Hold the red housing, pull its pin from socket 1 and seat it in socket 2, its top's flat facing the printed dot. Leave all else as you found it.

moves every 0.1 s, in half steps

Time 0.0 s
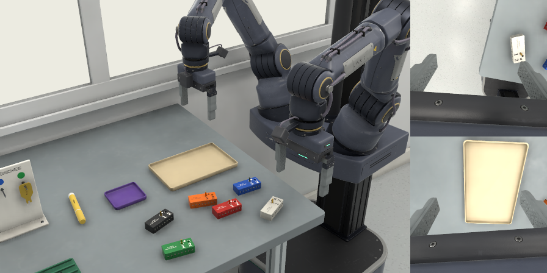C530 R493660554500600500564500423110e513585628 L550659465500600500436500577110e607586518

R501498502500500500460 L501498502500500500460
R512504499498506497460 L486504508500502500460
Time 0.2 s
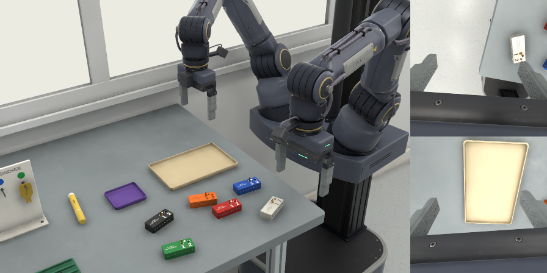C530 R493660554500600500563500423110e513585628 L550659466500600500436500577110e607586518

R525512493495518491460 L462512520502502499460
R540522486494530482500 L438520531500504497460
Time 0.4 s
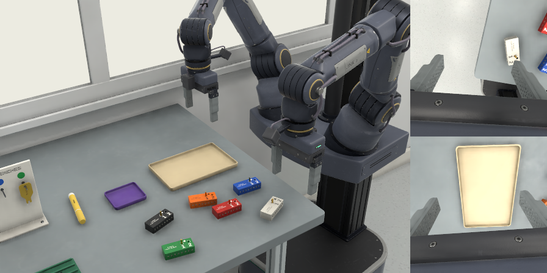C530 R496662552504600498556496417100e513585628 L545661468501600501437500578085e604587518

R552532479490536477460 L421528539500506497460
R557534473487540474460 L412534544503508498466
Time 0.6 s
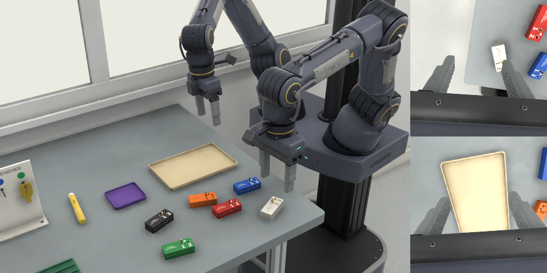C530 R502666550513599493543488411072e513585627 L535664472502600501439500580056e598589517

R555532470487542474460 L413536545503508498500
R552530466489544473460 L411542545502508496500
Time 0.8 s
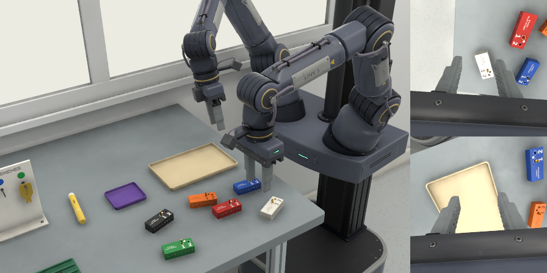C530 R508669546521597486526480406043e512585627 L526668477504600502442500581044e591592516

R550528463489544473468 L414546542502508496500
R543526458487542474500 L420552540503510495500
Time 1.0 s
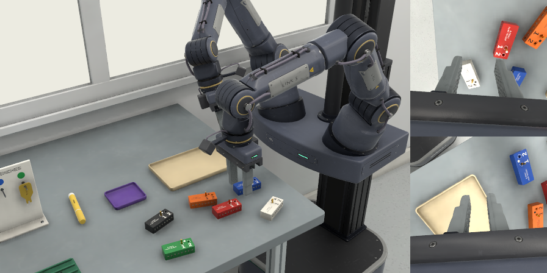C530 R513672542527594478508475403018e512586625 L516674481506600503444500583044e582597516

R538524455489542476500 L424558539503512495500
R530518461490536477500 L439556533503510498500
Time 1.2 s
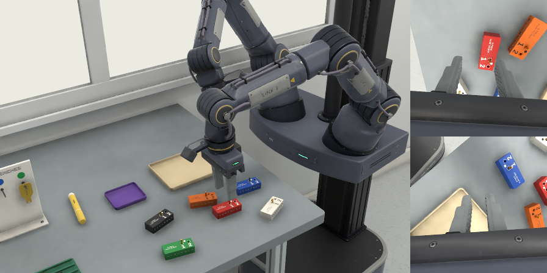C530 R517675537532590470491472405018e511587624 L508681485508600504448500586044e574603516

R522510473492526483500 L460542521502508499500
R513504485494514492500 L481522512502504499500
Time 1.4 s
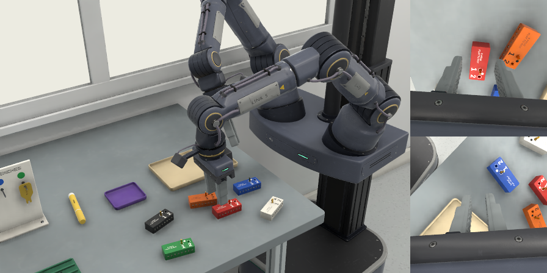C530 R519676534534588465481470406018e510588623 L504685487509599505450500587044e569607516

L495508507
hold
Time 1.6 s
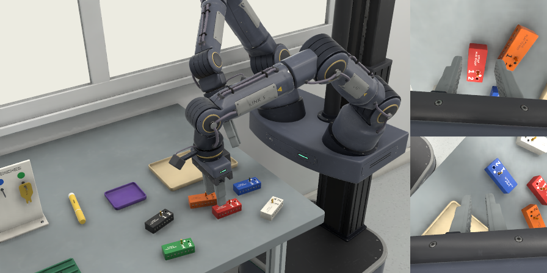C530 R519676534534587464481469407018e510588623 L504685487509599505450500587044e568608516

R501498502500500500500
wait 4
R502498503
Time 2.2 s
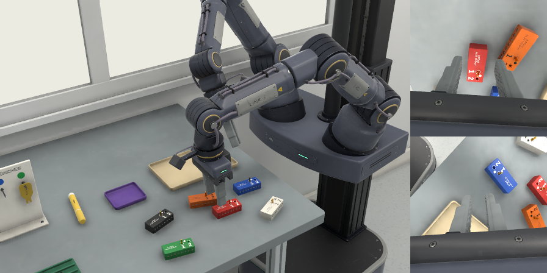C530 R519676534534587464481469407018e510588623 L504685487509599505450500587044e568608516

L503496500
hold
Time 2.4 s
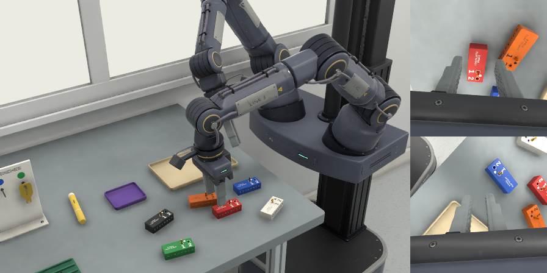C530 R519676534534587464481469407018e510588623 L504685487509599505450500587044e568608516

hold
L501502502
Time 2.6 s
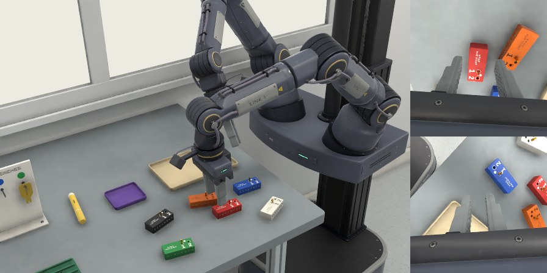C530 R519676534534587464481469407018e510588623 L504685487509599505450500587044e568608516

L502512503500502500500
L504526502
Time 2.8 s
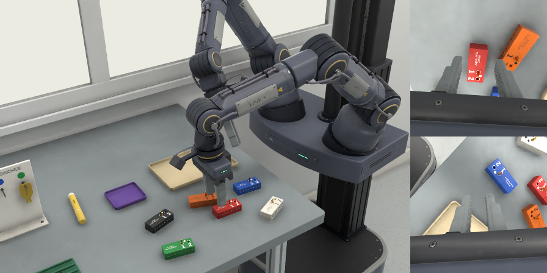C530 R519676534534587464481469407018e510588623 L504686487509599505451500587044e568608516

L504540502500502500500
L506546501
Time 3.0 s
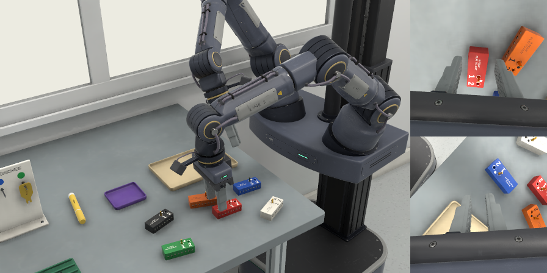C530 R519676534534587464481469407018e510588623 L505691487510599505451500587044e568609515

L504538502
L504524502
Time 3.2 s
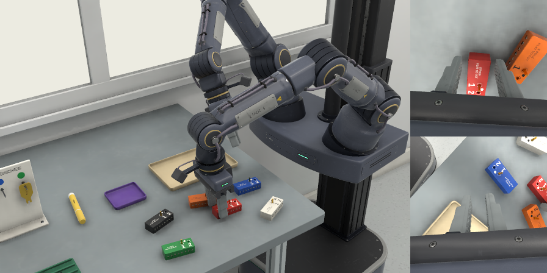C530 R519676534534587464481469407018e510588623 L505695487510599505452500588044e567610514

L502510503
hold
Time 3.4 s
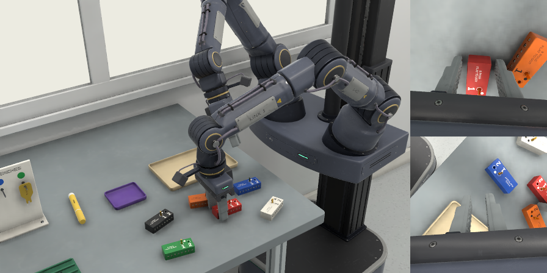C530 R519676534534587464481469407018e510588623 L505697487510599505452500588044e567610514

hold
L501498502498502501460
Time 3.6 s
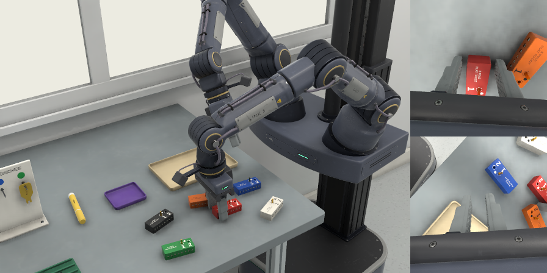C530 R519676534534587464481469407018e510588623 L505697487509599505452500588044e567610514

L501498502498502501460
L501498502500500500460
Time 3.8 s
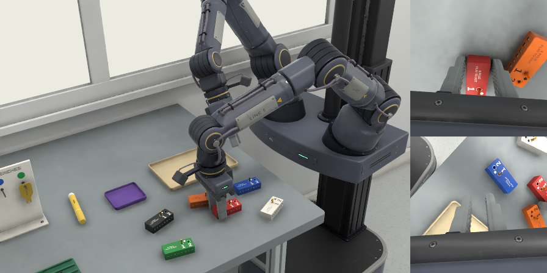C530 R519676534534587464481469407018e510588623 L505697487509599505452500588030e567610514

L501498502500500500464
hold
hold
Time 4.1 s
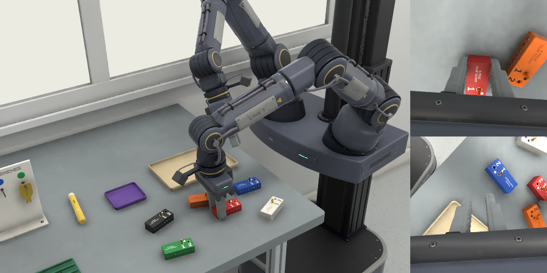C530 R519676534534587464481469407018e510588623 L505697487509599505452500588029e567610514

hold
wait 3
R505502491499508496500 L503494498500486500500
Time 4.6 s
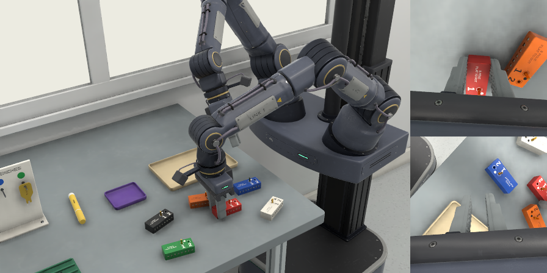C530 R519676534534587464480469407018e510588623 L505697487509599505451500587029e567610514

R510504480495516491500 L508490494500470500500
R512508473495522487500 L510490490500456500500
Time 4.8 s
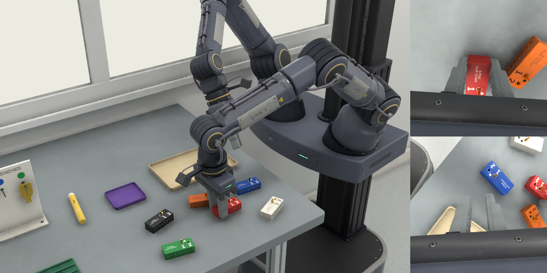C530 R520677531535585460472469409018e509588622 L506696486508599506440500580029e567610514

R514510469492528483500 L511494489500446500500
R510510464492530483500 L513496490500442500500
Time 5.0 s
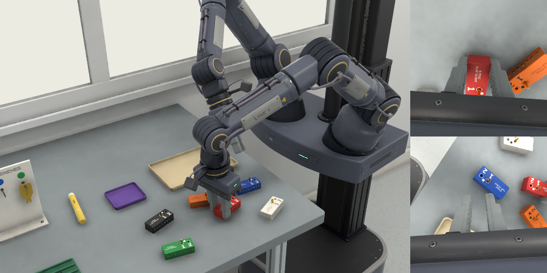C530 R522678527535581454460469414018e508589621 L507695485507599508424500565029e568609514

R507506464492530483500 L515498490500442500500
R507506464492528483500 L514498492500442500500
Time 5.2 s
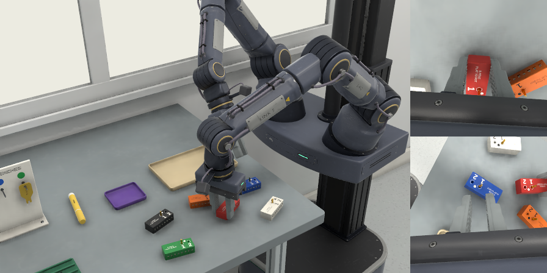C530 R522679523535578448449469420018e507590619 L509695484505599509412500547029e569608514

R503506465492528483500 L515498493500442500500
R499504463491530482500 L516498495500442500500
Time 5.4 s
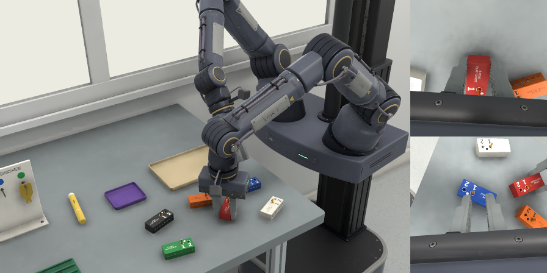C530 R522680519534574442439471427018e506592618 L510695483503599510403500526029e570607514

R497504464491530482500 L516498498500444500500
R493504465492530483500 L516498498500442500500
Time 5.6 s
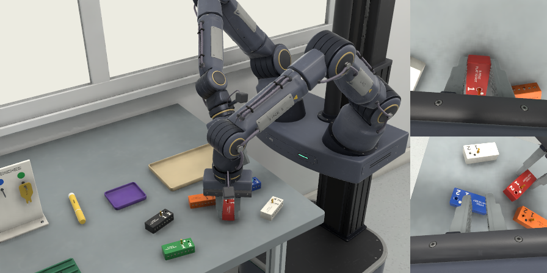C530 R522681515532570436429474435018e504594617 L512695483501599511400500505029e571605515

R491504466492530483500 L516498498500442500500
R491500466492528483500 L516498500500442500500
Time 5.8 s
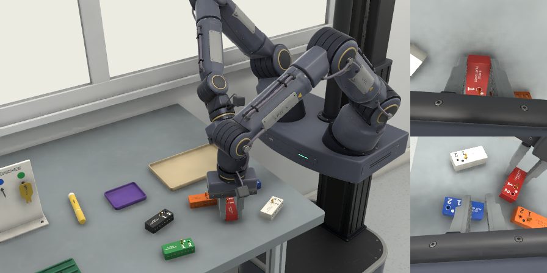C530 R521681511529566431420477444018e502596615 L513695482499599511402501483029e572603516

R487502467492530483500 L517498502500442500500
R484500467491530482500 L517498505498442501500
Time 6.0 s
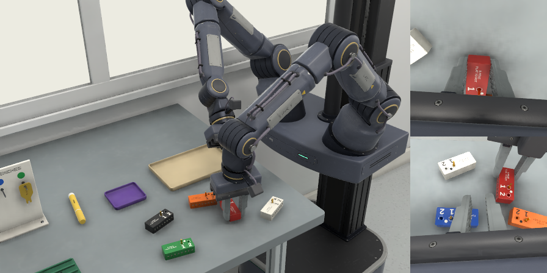C530 R519681507525562426413481454018e500598614 L515695482496599510408500461029e574601517

R482500468491530482500 L515498506500442500500
R478502469492530483500 L514498504500442500500
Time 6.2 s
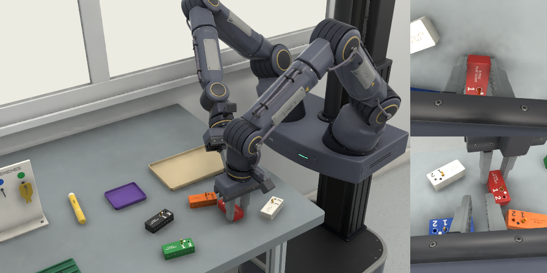C530 R517681503521558422407486465018e497601613 L516695483494599509419500442029e575599519

R477502470492528483500 L513500507500444500500
R475500471492530483500 L513500507500442500500
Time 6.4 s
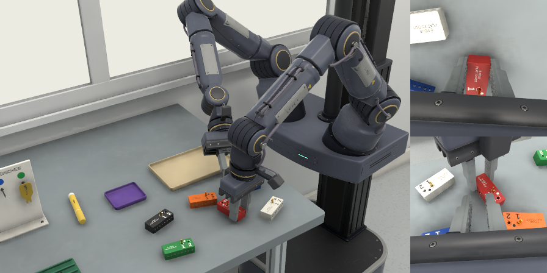C530 R514682500516555418404491475018e494605612 L518696484492599507433500426029e575597521

R476500473492528483500 L512500509500444500500
R481510469492524486500 L508504507500458500500
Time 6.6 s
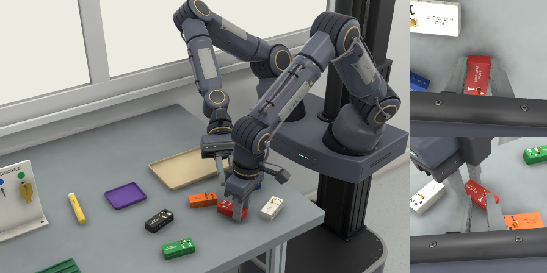C530 R512682496511552415401497486018e490610612 L519696484491599506450500414029e575596524

R487520467494518489500 L504506505500474500500
R494522469498510494500 L502504503
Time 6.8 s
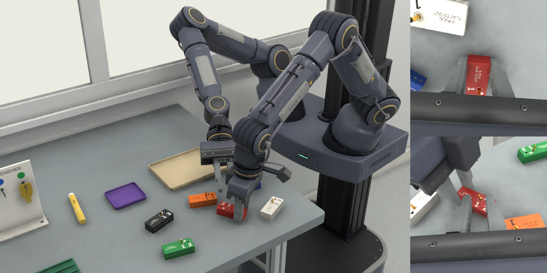C530 R510685493508550414400500491018e487616609 L519697485491599505457500410029e575596525

R501516476 L502500503500496500500
R503510488
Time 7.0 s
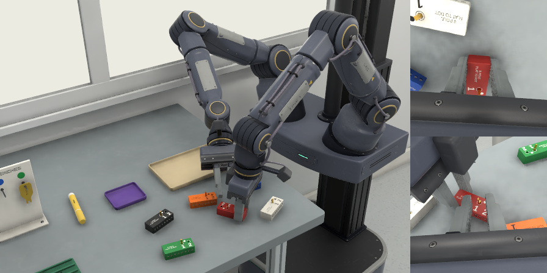C530 R511687490507551414400500492018e487618607 L519697485491599505457500410029e575595525

hold
hold
hold
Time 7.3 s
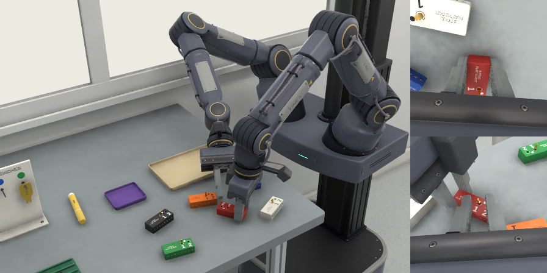C530 R510687490507550414400500492018e487619606 L519697485491599505457500410029e575595525

R503500498500500500495
R504504489
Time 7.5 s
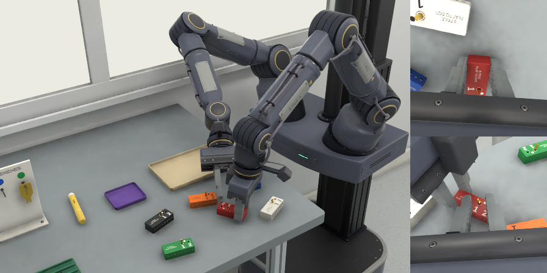C530 R511687490507550414400500492018e487619606 L519697485491599505457500410029e575595525

R505508483
R505508483
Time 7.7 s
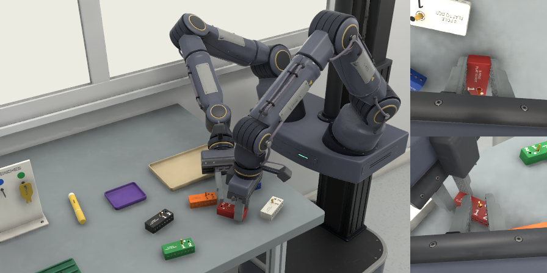C530 R511688488507551414400500492016e488620604 L519697485491599505457500410029e575595525

R503506488
R503504490
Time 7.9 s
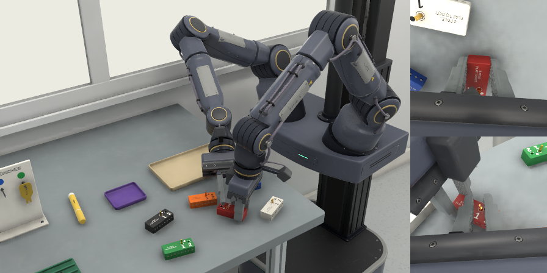C530 R511689486507551414400500492013e488621602 L519697485491599505457500410029e575595525

hold
hold
